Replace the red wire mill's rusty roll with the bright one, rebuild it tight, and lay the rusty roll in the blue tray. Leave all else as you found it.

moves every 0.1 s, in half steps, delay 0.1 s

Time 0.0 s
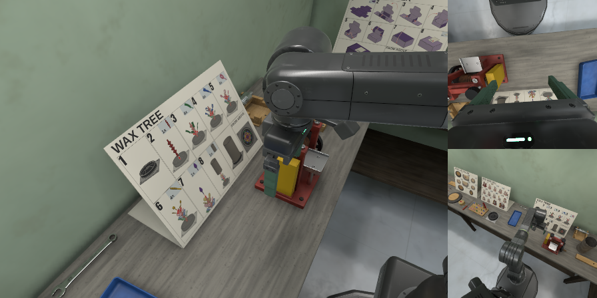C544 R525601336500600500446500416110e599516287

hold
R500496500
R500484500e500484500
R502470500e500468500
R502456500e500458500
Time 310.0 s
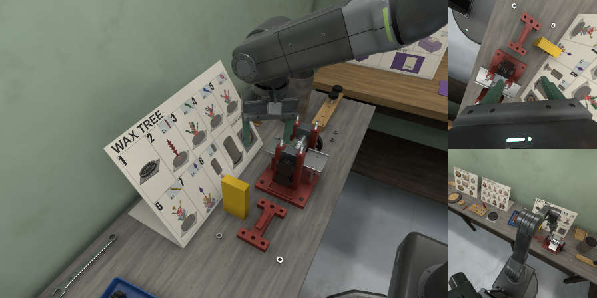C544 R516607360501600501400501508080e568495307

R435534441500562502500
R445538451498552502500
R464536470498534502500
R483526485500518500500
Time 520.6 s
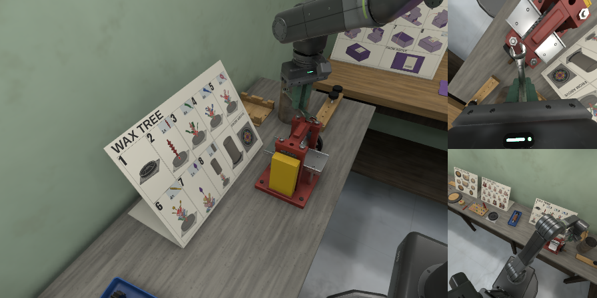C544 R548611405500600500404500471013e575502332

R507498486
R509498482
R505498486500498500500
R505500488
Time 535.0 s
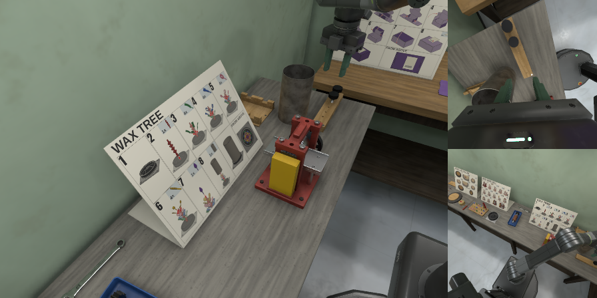C544 R584610447500600500569500428044e588521362

R537562550502482500500
R528558535502488500500
R519566525502492498500
R515574521502494498500
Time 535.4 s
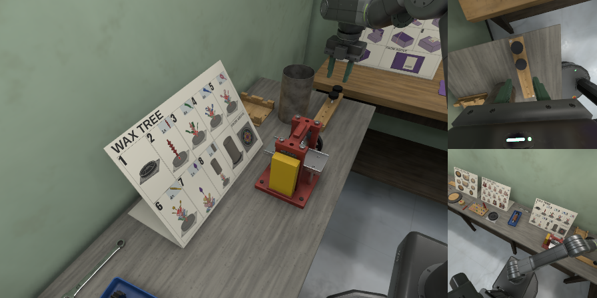C544 R591622457500600500577500436044e590530370

R509562514500496500500
R506540506
R502518500502498500500
hold
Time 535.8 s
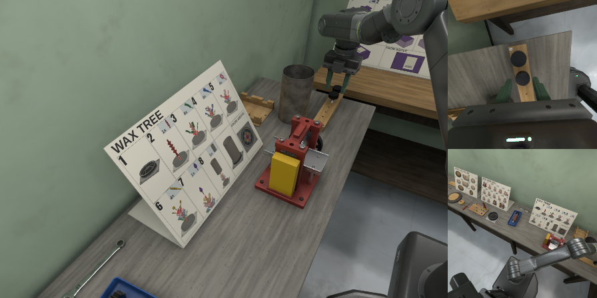C544 R594636461500600500579500439044e590538376

hold
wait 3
R500498496
R500498494
hold
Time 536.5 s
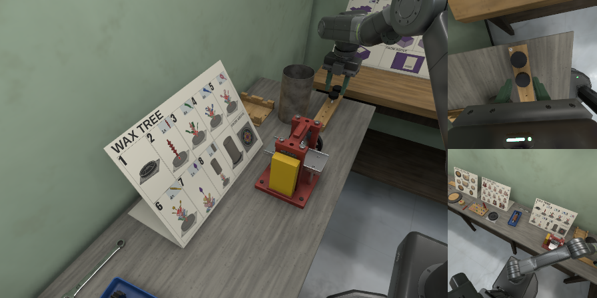C544 R593636461500600500580500439044e590538376

hold
hold
R500508498
R502518498
R502522498
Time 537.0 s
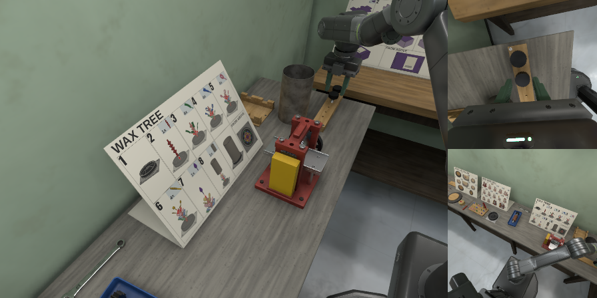C544 R593637460500600500580500439044e590538376

R502518498
R500510496
hold
hold
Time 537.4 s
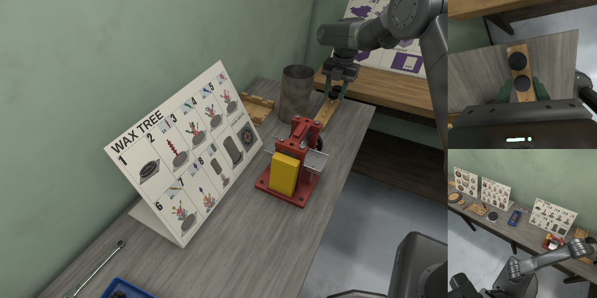C544 R593641460500600500580500439044e590540377

R500496498500500502480
hold
R502498498500500500500
hold
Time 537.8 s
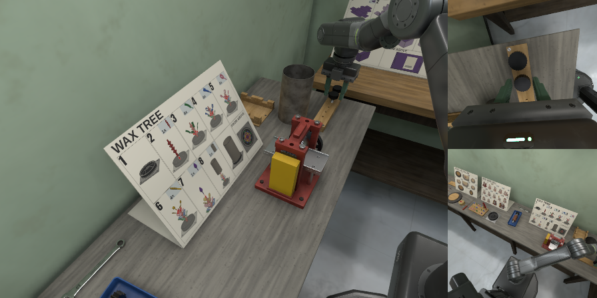C544 R593641460499600500580500439035e590540377

hold
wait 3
R500488498
R500476498
R500464498
